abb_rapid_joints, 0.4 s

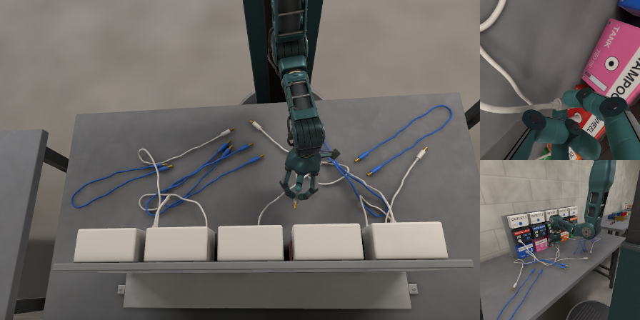R joints -5 1 104 1 -107 20, 461 8 846, 59 -15 -79, 77 -20 61, 21, tips 0 29 107, 11 6 152, -12 7 152. Torso joints 745. Base. Camera 685 -52 1799, -33 -10 -94, 2 99 -11
MoveAbsJ [-5.2,0.6,104.4,1.3,-107.2,20.2], vmax, fine, tool0;
g_MoveTo 20.7;
Set_thumb [0.0,29.4,106.5];
Set_index [11.2,6.4,151.6];
Set_middle [-11.8,6.8,152.2];
Set_torso [745.1];
Set_base [0.0,0.0,0.0];

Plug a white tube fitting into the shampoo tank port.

MoveAbsJ [-6.2,9.8,87.6,0.5,-100.1,7.3], vmax, fine, tool0;
g_MoveTo 17.4;
Set_thumb [0.0,29.3,106.4];
Set_index [-10.1,-6.1,136.9];
Set_middle [8.6,-4.8,138.6];
Set_base [-0.1,0.0,0.0];
